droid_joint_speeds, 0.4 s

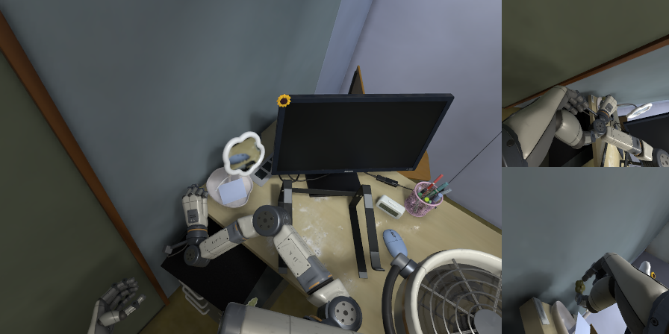R joints 94 14 -131 83 11 -105 107, 608 -198 95, 55 -72 -43, 55 -7 83, 17, tips 14 23 124, 15 65 126, 6 44 68, -10 41 60, -22 40 54. L joints 64 79 -73 113 152 -26 34, 443 121 168, -5 -100 -1, -92 4 39, 47, tips 15 -16 124, 21 -77 125, 4 -78 125, -12 -78 122, -27 -81 110. Torso joints 400. Camera 117 101 1038, 39 -43 -81, -68 -73 6

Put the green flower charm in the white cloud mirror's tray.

[-0.07, 0.09, 0.06, -0.05, -0.19, 0.06, -0.02, 0.98, -0.003, 0.001, 0.001, 0.003, -0.003, -0.001, 0.000, 0.000, 0.000, 0.000, 0.000, 0.000, 0.000, 0.000, 0.000, 0.00, 0.00, 0.00, 0.00, 0.00, 0.00, 0.00, 0.52, 0.000, 0.000, 0.000, 0.000, 0.000, 0.000, 0.000, 0.000, 0.000, 0.000, 0.000, 0.000, 0.000, 0.000, 0.000, 0.001]
